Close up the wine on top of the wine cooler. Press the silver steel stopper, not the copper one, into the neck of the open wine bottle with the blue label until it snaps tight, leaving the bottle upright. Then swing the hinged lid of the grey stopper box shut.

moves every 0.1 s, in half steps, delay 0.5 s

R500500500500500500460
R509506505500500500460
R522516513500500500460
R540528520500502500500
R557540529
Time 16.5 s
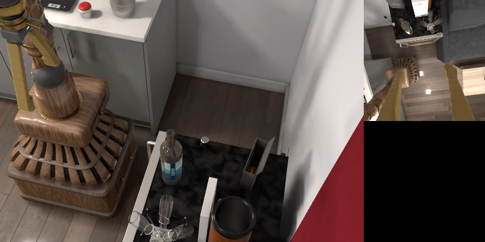C554 R409725444500600500476500403140

R570550533500504498460
R577556536500504498460
R579556538502504498460
R577556540502504498460
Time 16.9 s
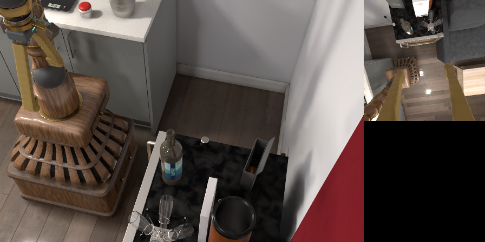C554 R414729447499600500475500403134

R577558540501504496465
R579556538
R579556538501504496500
R579558538
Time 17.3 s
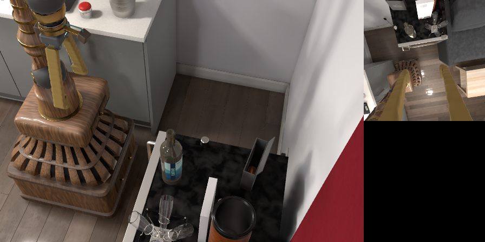C554 R431741455499600500473499404100

R579558538502504498500
R579556538502504498500
R579556540
R579556540501504496500
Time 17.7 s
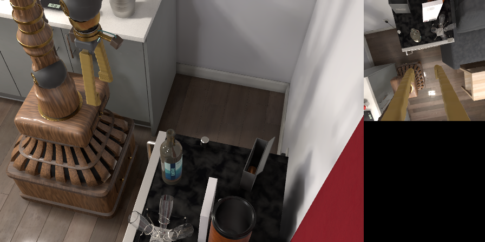C554 R448754463499600500470499405065

R579558538
R579558538501504496500
R579558538502504498500
R579558538502504498500
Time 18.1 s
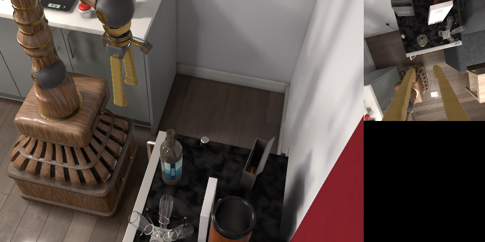C554 R466767472498600499468499405065

R579562536
R576564532501504496500
R573568529
R569572526502502498500
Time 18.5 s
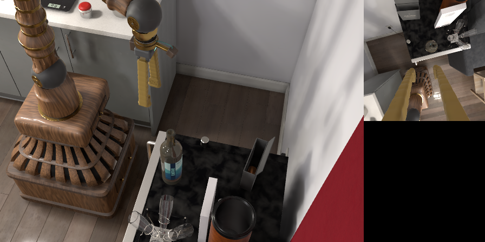C554 R483780481499600499465499406065

R564578522502502498500
R562582521501504496500
R557584515
R552590510
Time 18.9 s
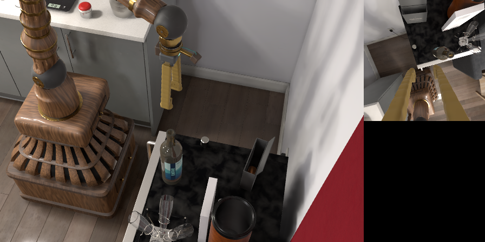C554 R500794489499600499462499407065

R547592505500502498500
R543594501
R538596498
R534598495
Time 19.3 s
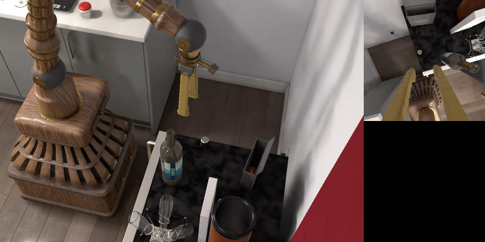C554 R514813493499600500460500408065

R527592492
R520586489
R515568490
R509546493
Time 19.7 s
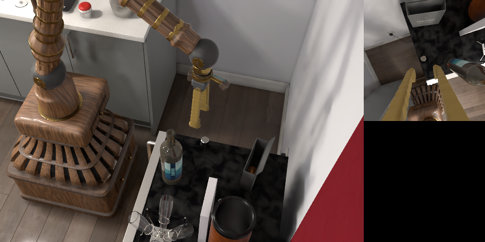C554 R523834494499600500460499408065

R505524495
R502510500
hold
hold
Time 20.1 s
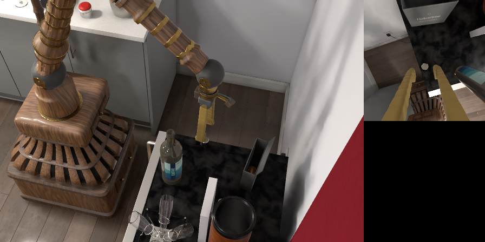C554 R528853492499600500460500408065

R500502500500500500485
R498516498
R498532498
R498542500
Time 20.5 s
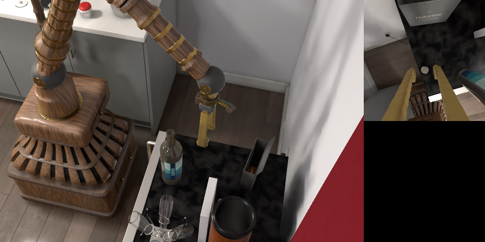C554 R529857491500600500460500408065

R498544500
R498540500
R498532500
R498518500
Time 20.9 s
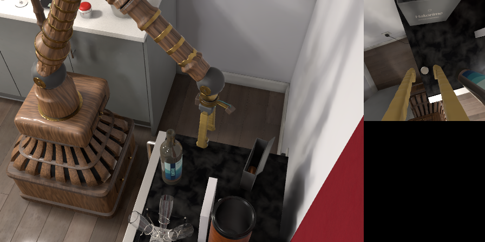C554 R529860491500600500460500408061

hold
hold
R502498500500500500460
R502500500500500500460
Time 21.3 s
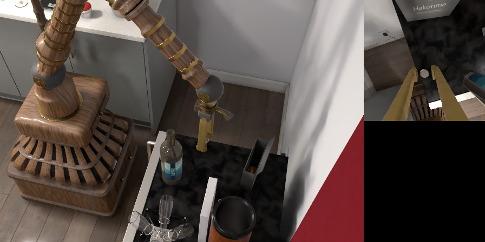C554 R528869491500600500460500408050

R500500500500500500460
hold
R500498500500500500460
R500498500500500500460
hold
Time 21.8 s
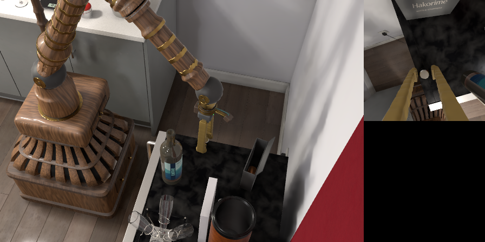C554 R529870491500600500460500408050

hold
hold
hold
hold
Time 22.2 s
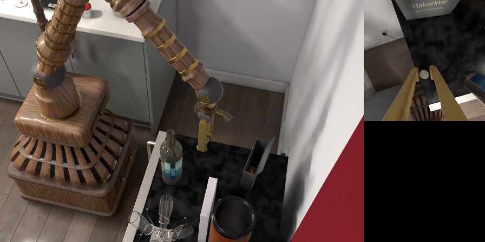C554 R529870491500600500460500408031

hold
R500482500
R500460498
R497436496
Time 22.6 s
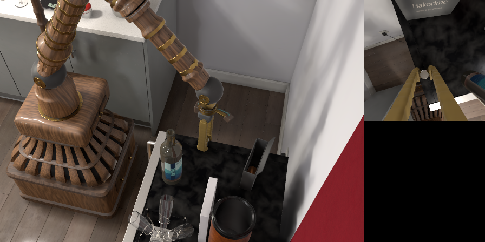C554 R528870491500600500460500408030

R493418495
R488406490
R483402484
R478402479
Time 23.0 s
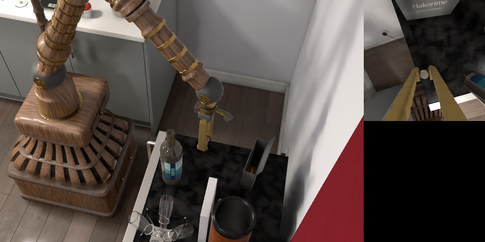C554 R529867491500600500460500408030

R478402475
R478402475
R478404475
R478404475
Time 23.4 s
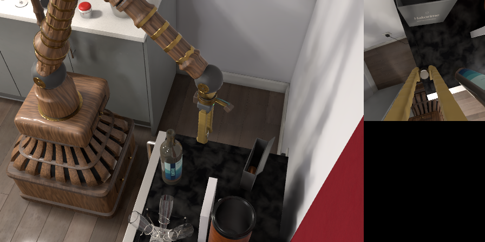C554 R527849489500600500460500408030

R476404475
R476402475
R476404474
R471408468
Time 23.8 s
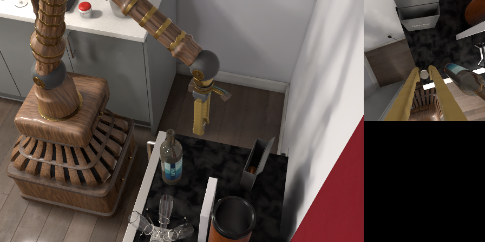C554 R522826484501600500460500408030

R466414463
R454432451
R442450440
R441472436
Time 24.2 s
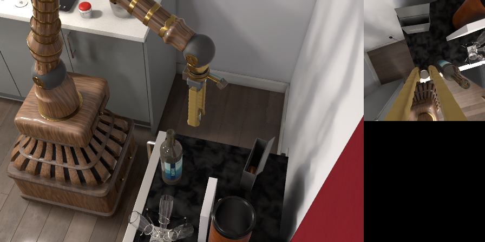C554 R516805478500600500460500408030

R444492442
R459504456
R473506472
R488504486
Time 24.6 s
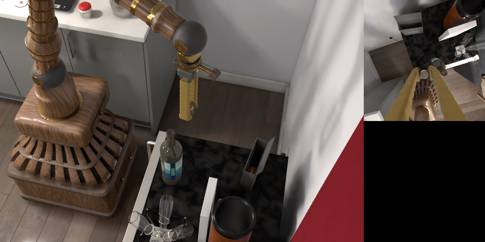C554 R507788468501600500460501408030

R497500496
hold
hold
R500514500
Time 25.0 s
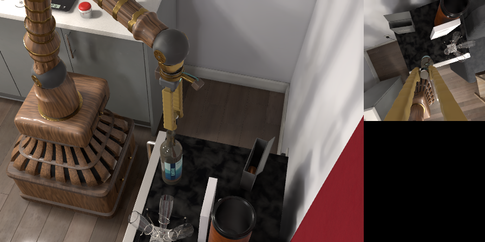C554 R497786457501600500460501409030

R500526500
R500526500
R500518500
R500516502
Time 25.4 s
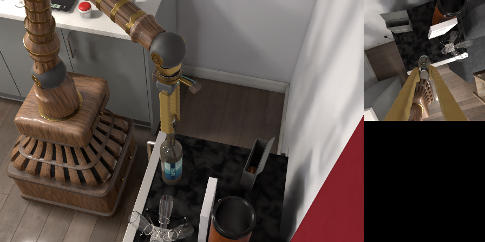C554 R496786456500600500460500408030

R500516502
R500514500
R500514500
R500514500
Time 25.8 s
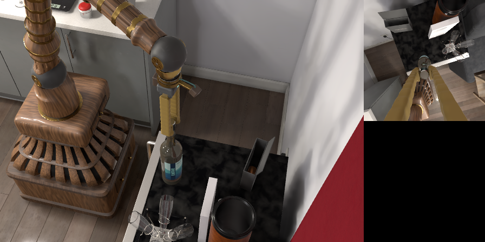C554 R496791456500600500460500408030

R500514500
R500514500
R500518500
R500520500
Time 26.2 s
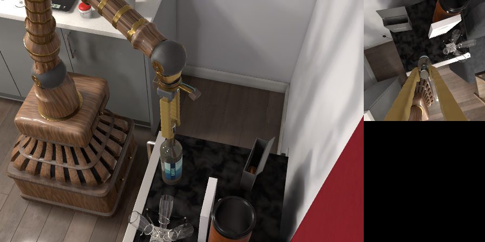C554 R496795456500600500460500408030

hold
hold
R500512500
R500504500
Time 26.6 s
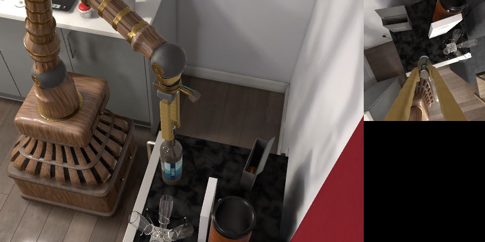C554 R496796456500600500460500408030

R500500500
R500498500
R500496500
hold
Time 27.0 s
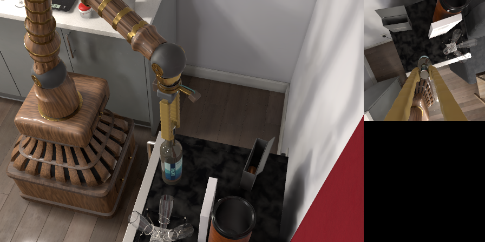C554 R496796456500600500460500408030

hold
R500496500500500500525
hold
hold
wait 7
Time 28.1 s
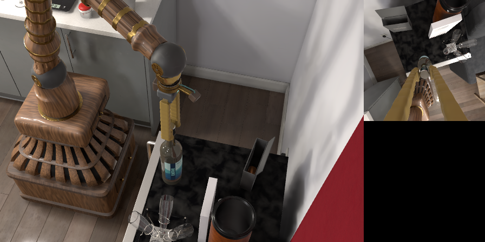C554 R496796456500600500460500408043

R500484500
R500464500
R504440501
R516428499500500500460
R546444497500500500460
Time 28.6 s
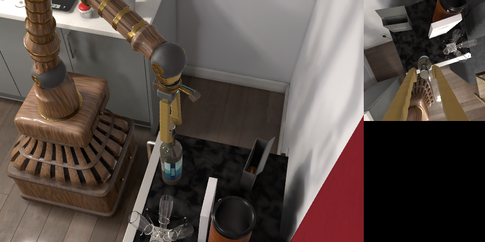C554 R496796456500600500460500408055

R578472496500500500460
R592498495
R597518497
R594532495502500498460
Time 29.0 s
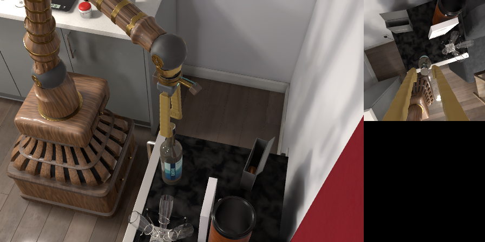C554 R497784456500600500460500408055

R592538495502500498460
R590542494500502498467
R588544496
R588544496
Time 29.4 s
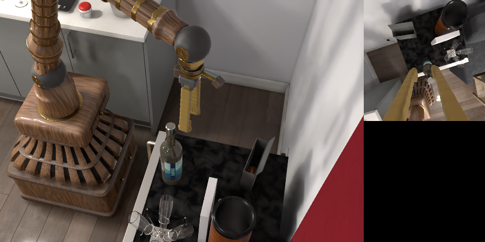C554 R516782455499600500460499408042

R588544496
R588544496
R588544496
R588544496
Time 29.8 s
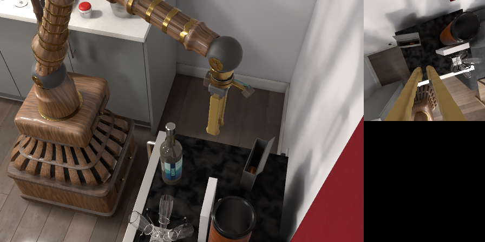C554 R536791454499600500459499409007

R587544496
R587542496
R588542496
R588544496
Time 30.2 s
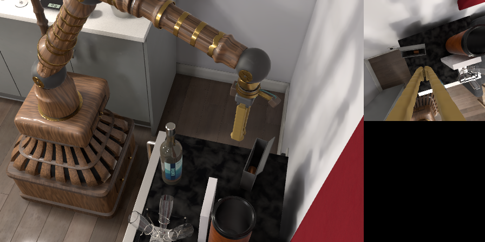C554 R556801453499600500459500409000

R584546495
R570550497
R550554498
R526546498
